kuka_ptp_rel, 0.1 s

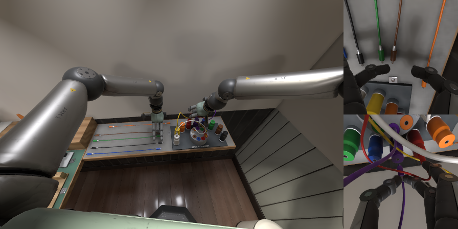R joints 110 30 -124 104 -44 -14 63, 647 -114 999, 50 15 -85, -16 98 8, 0, tips 0 -7 144, 23 48 152, 0 11 148, -23 50 150. L joints 97 13 -126 70 -61 21 -25, 603 132 888, -8 -1 -100, 99 11 -8, 35, tips 0 27 129, 23 -100 131, 0 -26 131, -23 -103 129. Torso joints 787. Base. Camera 136 8 1514, 69 6 -72, 8 -100 0

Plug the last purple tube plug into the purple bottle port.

R: PTP_REL {A1 -0.40, A2 -0.13, A3 -0.07, A4 -0.35, A5 0.28, A6 -0.14, A7 -0.24}
L: PTP_REL {A1 -0.34, A2 -0.34, A3 -0.57, A4 -0.37, A5 0.31, A6 0.47, A7 -1.62}
L: GRIP(43.9)
